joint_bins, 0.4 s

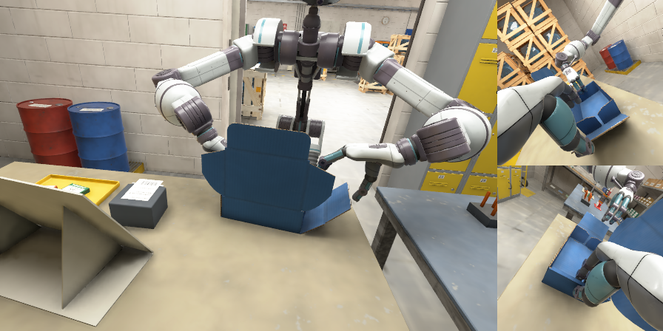R joints 85 46 -68 94 97 -65 -51, 708 -130 68, 0 1 -100, 3 100 1, 4, tips 21 41 153, 30 65 154, 6 67 154. L joints 79 50 -53 88 119 -70 -70, 721 183 150, 0 -35 -94, 4 94 -35, 92, tips 21 -2 154, 30 -114 155, 6 -114 154. Torso joints 460. Base. Camera 1394 99 498, -87 -23 -44, -28 96 6

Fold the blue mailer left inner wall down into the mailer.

128 128 128 128 128 128 128 0 128 128 128 128 129 129 128 128 128 124 131 138 100 139 108 102 175 128 124 128 128 132 128 128 131 128 128 128 128 128
